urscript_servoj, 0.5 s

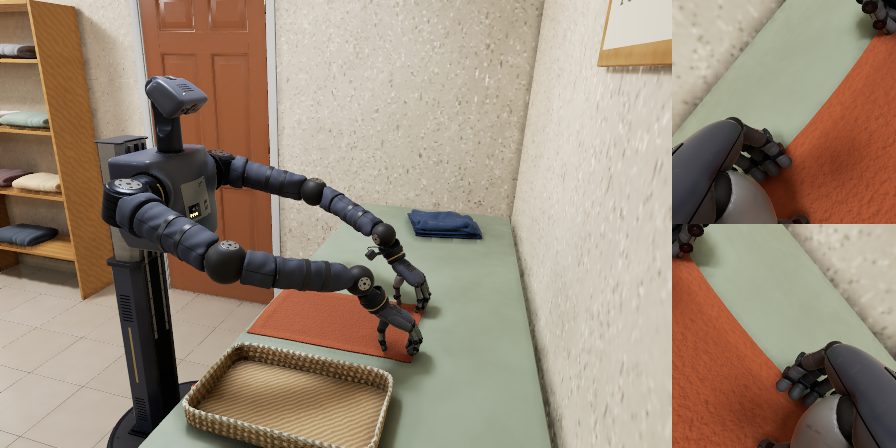R joints 75 18 -90 49 71 -42 19, 736 -115 18, 0 0 -100, 94 33 0, 47, tips 15 16 124, 21 78 126, 4 78 125, -13 78 121, -27 80 109. L joints 76 17 -93 47 75 -40 16, 738 109 19, 0 0 -100, -93 36 0, 47, tips 14 -16 124, 21 -78 126, 3 -78 125, -13 -78 122, -27 -80 109. Torso joints 664. Base. Camera 844 -1121 691, -25 91 -33, 96 27 2
servoj([1.3102, 0.3098, -1.5728, 0.8539, 1.2317, -0.7245, 0.3317]) # right
rq_move(131) # right
set_thumb([0.015, 0.016, 0.124]) # right
set_index([0.021, 0.078, 0.126]) # right
set_middle([0.004, 0.078, 0.125]) # right
set_ring([-0.013, 0.078, 0.121]) # right
set_little([-0.027, 0.080, 0.109]) # right
servoj([1.3332, 0.2892, -1.6259, 0.8251, 1.3050, -0.6984, 0.2869]) # left
rq_move(131) # left
set_thumb([0.014, -0.016, 0.124]) # left
set_index([0.021, -0.078, 0.126]) # left
set_middle([0.003, -0.078, 0.125]) # left
set_ring([-0.013, -0.078, 0.122]) # left
set_little([-0.027, -0.080, 0.109]) # left
set_torso([0.664])
set_base([0.000, 0.000, 0.0000])

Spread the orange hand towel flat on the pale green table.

servoj([1.3118, 0.3164, -1.5756, 0.8683, 1.2255, -0.7256, 0.3422]) # right
rq_move(128) # right
set_little([-0.028, 0.080, 0.110]) # right
servoj([1.3360, 0.2961, -1.6288, 0.8401, 1.2977, -0.6987, 0.2992]) # left
rq_move(130) # left
set_thumb([0.015, -0.016, 0.125]) # left
set_index([0.021, -0.077, 0.125]) # left
set_middle([0.004, -0.078, 0.125]) # left
set_base([0.063, 0.000, 0.0000])
